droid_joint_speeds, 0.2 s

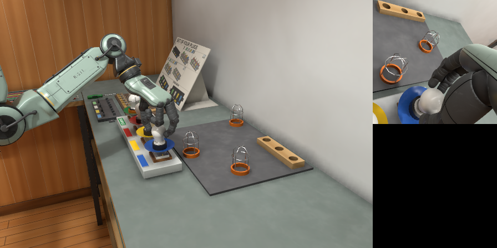R joints -30 -3 122 -34 -100 55, 478 111 127, -1 0 -100, 81 -59 -1, 47, tips 19 23 148, 31 90 150, 8 89 150, -14 49 78. Torso joints 722. Base. Camera 419 -762 512, 15 91 -39, 98 -17 -3

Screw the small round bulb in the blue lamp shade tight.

[0.37, -0.27, 0.26, 0.72, 0.75, -1.35, 0.58, 0.000, 0.000, 0.000, 0.000, 0.000, 0.000, 0.000, 0.000, 0.000, 0.000, 0.000, 0.006, 0.000, 0.000, 0.000, 0.00]
